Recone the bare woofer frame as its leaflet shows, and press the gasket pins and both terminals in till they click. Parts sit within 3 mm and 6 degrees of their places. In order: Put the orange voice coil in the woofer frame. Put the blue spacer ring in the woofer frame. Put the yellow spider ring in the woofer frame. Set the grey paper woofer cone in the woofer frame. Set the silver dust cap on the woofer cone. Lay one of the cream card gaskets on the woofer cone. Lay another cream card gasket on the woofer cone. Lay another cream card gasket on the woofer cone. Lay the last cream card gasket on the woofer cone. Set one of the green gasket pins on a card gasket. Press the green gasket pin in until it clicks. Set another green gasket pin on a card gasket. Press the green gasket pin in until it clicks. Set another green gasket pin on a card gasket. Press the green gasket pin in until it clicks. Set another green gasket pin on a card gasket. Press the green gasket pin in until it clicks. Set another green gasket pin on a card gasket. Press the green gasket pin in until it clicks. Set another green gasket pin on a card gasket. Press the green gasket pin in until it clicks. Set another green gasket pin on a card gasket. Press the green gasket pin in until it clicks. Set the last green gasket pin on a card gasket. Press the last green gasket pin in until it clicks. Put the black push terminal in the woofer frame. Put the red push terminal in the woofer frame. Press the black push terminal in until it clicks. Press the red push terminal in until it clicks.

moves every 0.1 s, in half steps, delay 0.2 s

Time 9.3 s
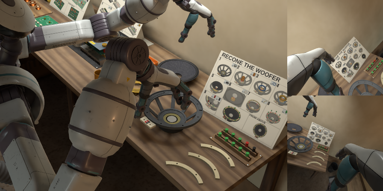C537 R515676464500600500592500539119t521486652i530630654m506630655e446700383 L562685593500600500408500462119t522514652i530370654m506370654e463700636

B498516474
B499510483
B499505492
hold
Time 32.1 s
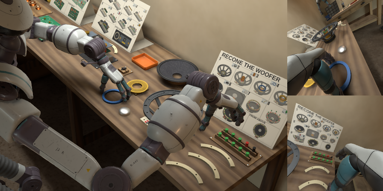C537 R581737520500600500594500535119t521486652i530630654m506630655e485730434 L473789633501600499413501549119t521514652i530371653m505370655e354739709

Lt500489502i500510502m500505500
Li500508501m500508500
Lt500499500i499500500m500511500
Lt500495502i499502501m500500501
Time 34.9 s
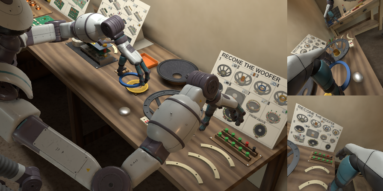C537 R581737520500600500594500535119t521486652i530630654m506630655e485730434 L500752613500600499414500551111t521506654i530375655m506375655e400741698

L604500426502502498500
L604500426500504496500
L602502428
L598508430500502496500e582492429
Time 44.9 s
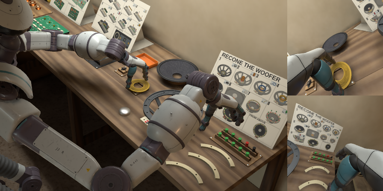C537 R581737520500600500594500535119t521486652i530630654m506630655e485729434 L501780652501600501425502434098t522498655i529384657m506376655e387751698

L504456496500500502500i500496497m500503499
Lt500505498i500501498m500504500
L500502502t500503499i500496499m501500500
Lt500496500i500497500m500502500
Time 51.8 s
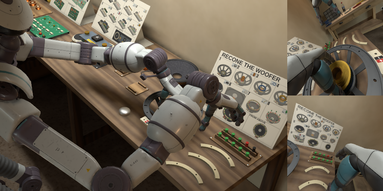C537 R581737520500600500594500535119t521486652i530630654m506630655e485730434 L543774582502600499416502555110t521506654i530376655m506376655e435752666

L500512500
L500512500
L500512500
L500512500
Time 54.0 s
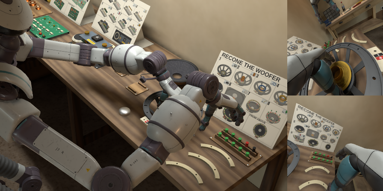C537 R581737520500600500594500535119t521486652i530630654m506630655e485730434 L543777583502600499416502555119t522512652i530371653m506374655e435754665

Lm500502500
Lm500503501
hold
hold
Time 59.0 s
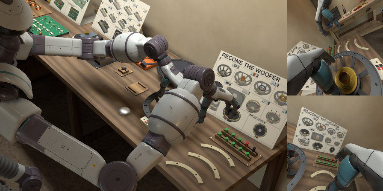C537 R578740539500600501593500537096t522500653i530616655m506617654e491733448 L543754586502600499416503555112t521508653i530376654m506375655e438743669

R482512627500496498500t500502500i500497500m500495500e527504587 L498496626496500496500e447492555
R481514625500496500500t500511500i500494500e525504591 L500502626
R481514623500496498500t501529498i500483500m500491499 L500502628498500496500
R481512623500496498500t500498500i500501500m500499500 L500500626498500496500
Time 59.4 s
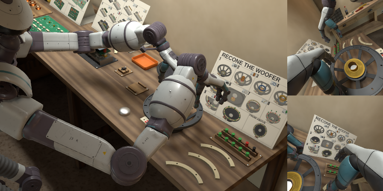C537 R575742562500600500592500539089t522504654i530613655m506614654e496733462 L543751607505600497417506555112t521508653i530376654m506376654e430742678

R479512625i500506499 L498502628498500496500
R481512625502496498500 L498500628498498496500
R481514625502496498500t500493499e506494598 L500500628
R481514623500496498500e502490598 L500500626498500496500
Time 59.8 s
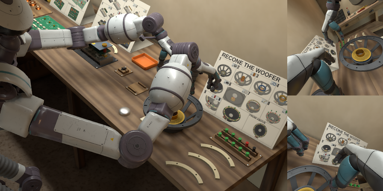C537 R571745589500600500591500541077t522511654i530608655m506610654e500734482 L543752634508600495417509555112t521508653i530376654m506376654e420741687

R481512625500496498500e498488602 L500500626
R481516625500496498500e494490603 L498504626498500496500
R481514623502496498500e490488603 L500502626
R481514617502496498500e484488599 L503508618500498496500
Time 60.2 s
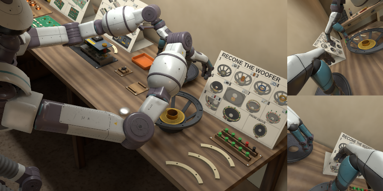C537 R567748619500600500590500544086t521505653i530611654m506611654e501731510 L543752664510599493417513555112t521508653i530376654m506376654e412738693

R484512603e481486589 L508514606500498496500
R488518575502498498500 L515532579500500498500
R497530546 L521550557
R514550529 L530564536
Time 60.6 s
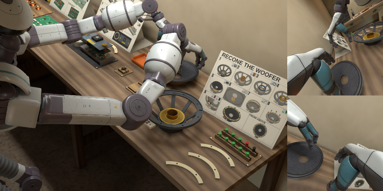C537 R564751642501600500589499546086t521504653i530611654m506611654e497729529 L544754688513599491417516554112t521508653i530376654m506376654e412736693

R528568524 L534566526
R536576526 L527556518
R534572526 L519540515
R525556521e490502527 L508518508
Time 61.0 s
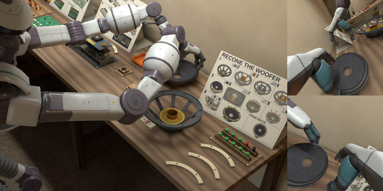C537 R567762649501600500588499547086t521504653i530611654m506611654e494732536 L550767696513599490418516554112t521508653i530376654m506376654e419738688

R515538513e499492514
R510516503 L498498498
R504504500
hold
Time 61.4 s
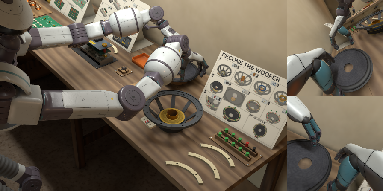C537 R572773653501600500588499547086t521504653i530611654m506611654e492731540 L552771698513599491417516554112t521508653i530376654m506376654e420738688

hold
R502514502 L500514504
R502528502 L500526508
R500536502 L502534506
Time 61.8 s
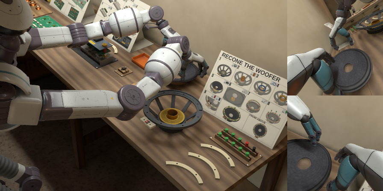C537 R572773653501600501588498547086t521504653i530611654m506611654e492731540 L552771697513599491417516554112t521508653i530376654m506376654e420738688

R500530502e500504496 L502530502
R496520504e504492496 L504520494
R494510506e504488500 L507506490
R493502510e502488504 L509500485
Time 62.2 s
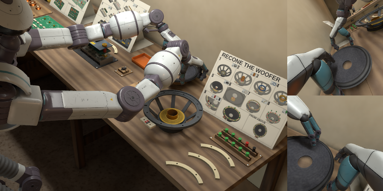C537 R572780654502600501588498547086t521504653i530611654m506611654e492733540 L552777698513599491417516554112t521508653i530376654m506376654e420741686

R493502510e502488506 L507500486e500498500
R493500510
L504498498t502498501
Rt503500501i501499501 L502502498t503496502
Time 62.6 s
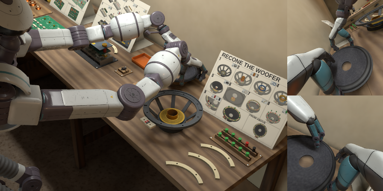C537 R572781655502600501589498546087t519504653i529612654m506611654e492731541 L554778696513599491417515554114t520510652i530376654m506376654e421741686

Lt503495502
Rt504501501 Lt503493502
Ri501500500 L502502496t504492502
R496498506t503508500i501496500m500497500e504488500 L504500494
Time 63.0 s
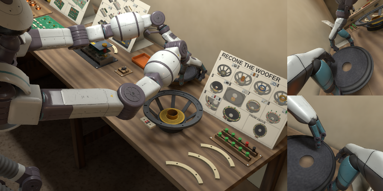C537 R571781655502600501589498546087t519504653i529612655m506611654e492730541 L554777696513599492417515554116t520513652i530376654m506376654e421740686

R496486506t503516500i500490500m500494500e508474498 L504488494t504492502
R496470506t503524499i500485500m500492499e508472498 L502472494t504491503
R490460501t504515500i501489500m500496499e510478491 L498460492
R484458495t505510500i501490500m500494500 L491458485t505488503
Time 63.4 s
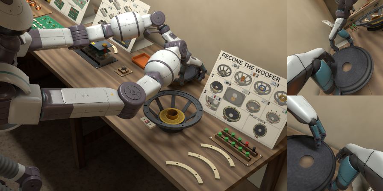C537 R571780655502600501589498547081t518509653i529611655m506608654e493728540 L554777696513599492417515554116t520512652i530376654m506376654e421740686

R475446487t505504499m500494500 L483450477
R467438482t505502500i501494500m500496501 L474440471t506487503
R463432476t505500500i501496500m500499500 L470434466t506486503
R460434474t505499500i501497499 L470436460
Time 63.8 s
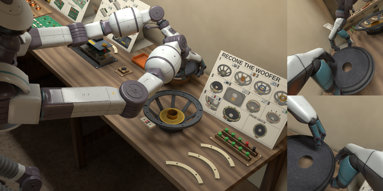C537 R568770653502600501589498546062t517519653i529603655m506599654e497724534 L551766694513599492418515555116t520512652i530376654m506376654e417738690

R466442466t505499501i501498500m500501500e517480453 L473444454t506486503
R471452458t505499500 L479454445
R479462445i501499500 L486466433t506485504e483498511
R482474433t505500500i501499500m500501500 L491476420
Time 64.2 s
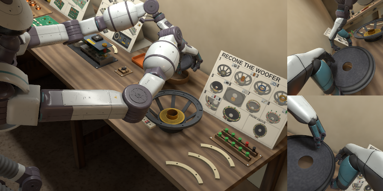C537 R562757645503600501589497546065t516515653i529603655m506599654e501720523 L544753686513599492418515555114t521510652i530376654m506376654e411736694

R487486423e510520427 L495486410
R491492418t506500501 L500492402t506486503
R495498414i501499500 L502498400
R495498412 L502500400t506485503
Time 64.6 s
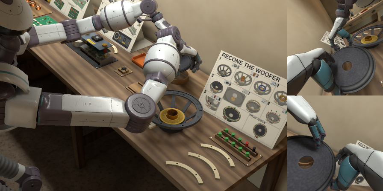C537 R559753632502600501589497546068t515514652i529604655m506600654e503722511 L542749673513599492418515555113t521509653i530376654m506376654e410737695

R495498412 L500502400
R495498412498498502500e497502418 L500500400t507486503
R493500414e495500418 L500498400
R495498414e491502416 L502498400
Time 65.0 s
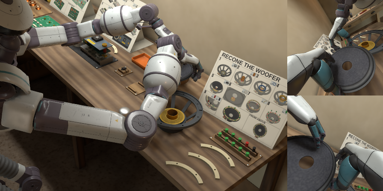C537 R559752613502600501588497547070t515512653i529604655m506601654e503726492 L541749654513599492418515555111t521507654i530376654m506376654e412740692

R495500412e487506417 L502500400t506487502
R495496412e485500419 L502498398496498498500
R495500412e483498421 L500498400t506487502
R495500412 L500500400
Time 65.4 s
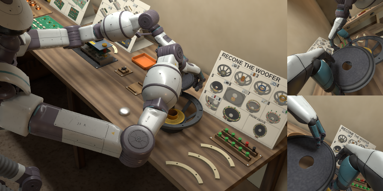C537 R559752593502600500588498547070t515512653i529604655m506601654e501727474 L541749634512599492418515555112t521508653i530376654m506376654e416742689

R495498412 L500500400
R495498414 L502500400t506488503e534506470
R495504420 L500502408
R496510432 L501508420
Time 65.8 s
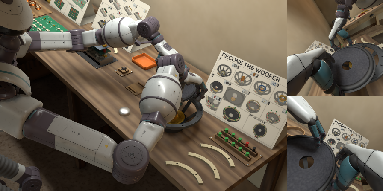C537 R558752574502600500588498547070t515512653i529604655m506601654e496727456 L541749615513599491418516554111t522508653i530376654m506376654e422745683

R495522454 L501522442
R495530476 L502530462
R496532492 L501532482
R496528500e496506494 L501528490t505487503
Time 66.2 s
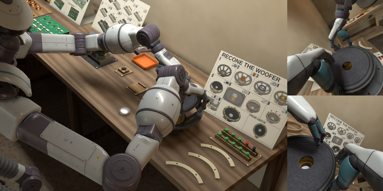C537 R558755558502600500588498547070t515512653i529604655m506601654e490727443 L540751599513599491418515555112t522509653i530376654m506376654e427747678

R494516504 L502518492
hold
R496500506 L502500494
R496500506
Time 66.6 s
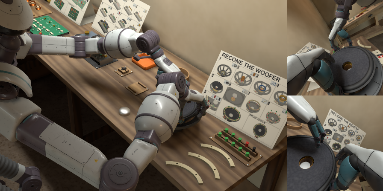C537 R558760557502600500588499547070t515512653i529604655m506601654e489729440 L540757597513599491418516554113t521509653i530376654m506376654e426750677

R496500506
R498500504500502502500 L502500498498498500500
R502502504498502504500 L502502500498498502500t506486502
R504502504498500504500 L504502502498498504500
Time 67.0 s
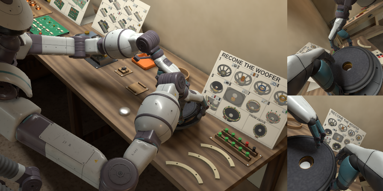C537 R558760557502600500588499547070t515512653i529604655m506601654e489729440 L540757597513599491418516554112t521509653i530376654m506376654e426750677

R504502504500500504500 L504502504498498504500
R502502504500500504500 L504502502496498504500t504491501
R500502506498500504500 L504502500496498504500t504493501
R500502508498500504500 L504502500498500504500t503495501
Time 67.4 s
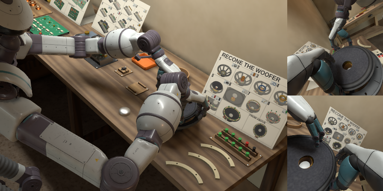C537 R559761556499600499588502547070t516512653i529604655m506601654e489729442 L541758599511599491417514554107t523504654i530376654m506376654e426749677

R500504508500500504500 L506504500498500504500t503495501
R502504506500500504500 L506506500498498504500t503496501
R502506504 L504506498t503496501
R500508504500502502500 L502508498
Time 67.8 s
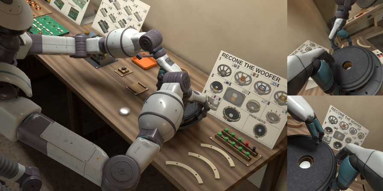C537 R559762557495600498588505547070t516512653i529604655m506601654e490729443 L541759599507599489417512554108t523505654i530376654m506376654e427749676

R498510502 L502510498t502496501
R498506502 Lt502496501
R498502502 Lt502497501
L500502498
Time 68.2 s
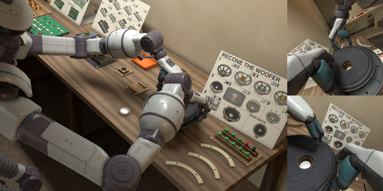C537 R560764557494600498588506547070t517512653i530604655m506601654e490730444 L542760599506599489417511554110t522506653i530376654m506376654e427750676

hold
hold
R498500502 L502498496
R498500500
hold
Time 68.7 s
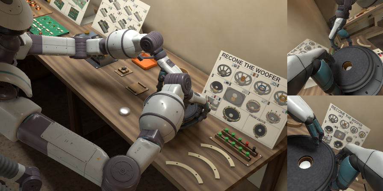C537 R560764557494600499588506547069t517512653i530604655m506601654e490730444 L541760599506599489417511554112t522508653i530376654m506376654e427750676

L500500498t502495502
hold
hold
R498504502 L500504498t503495501
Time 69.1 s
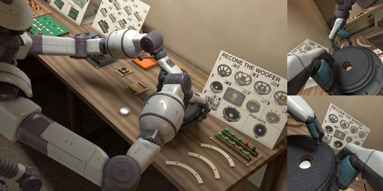C537 R560764557494600498588506547069t517512653i530604655m506601654e490730444 L542760599506599489417511554113t521509653i530376654m506376654e427750676

R498506500 L502508496
R498508500
hold
hold
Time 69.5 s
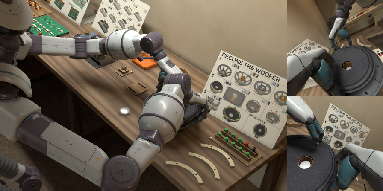C537 R559764557495600499588505547070t517512653i530604654m506601654e490730443 L542761599506599489417511554112t521509653i530376654m506376654e427750676

R500506500
R500504500 L500500498
L500498498
hold
L502500498
Lt503495502
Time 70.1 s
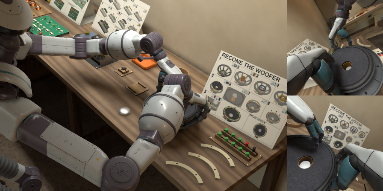C537 R560764557495600499588505547069t517513653i530604654m506601654e490730443 L541761599507599489417512554112t521509653i530376654m506376654e427750676

Lt503496501i500499500m500499500
R502502496t504498500i500502500m500504500 L498500502i500498500m500498500
R504502492t504493500i500507500m500510500 L494498506t503496501
R506498492t504489500i500510500m500513500 L494492508t503497501
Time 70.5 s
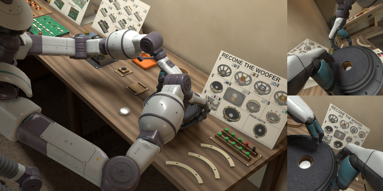C537 R560764557495600499588505547070t518512653i530604654m506601654e490730443 L541761599507599489417512554113t522508653i530375654m506375654e427750676

R507492490t502490500i499511500m500510500 L496484508t502499500
R509474489t502493500i498512500 L496468506t501500500
R511454489498502500500t500498500i497512499 L492456506500498502500t498500500i500503500m500502500
R509442489i498506499e510468503 L476464503500482502500t497497500i500506500m500505500
